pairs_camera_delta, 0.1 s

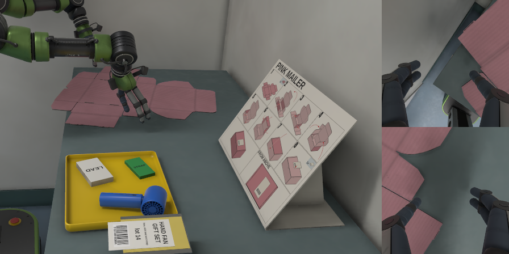R -175 -47 1330, 24 84 49, 60 27 -76, 95, tips 0 -56 145, 12 55 147, -12 55 147. L -436 -295 1803, -2 78 63, 63 50 -60, 95, tips 0 56 146, 12 -56 146, -12 -56 146. Base. Camera 584, 9 -90 -43

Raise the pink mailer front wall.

R: position x=-6 y=+17 z=+13 rotation rx=+0.0 ry=+0.0 rz=-0.1 grip=+1 thumb thumb_x=+0 thumb_y=+0 thumb_z=+0 index index_x=+0 index_y=+1 index_z=+0 middle middle_x=+0 middle_y=+1 middle_z=+0 | L: position x=+3 y=+23 z=+5 rotation rx=+0.1 ry=+0.1 rz=-0.1 grip=+1 thumb thumb_x=+0 thumb_y=+0 thumb_z=+0 index index_x=+0 index_y=+0 index_z=+0 middle middle_x=+0 middle_y=+0 middle_z=+0 | base forward=+0 left=+0 turn_left=+0.0
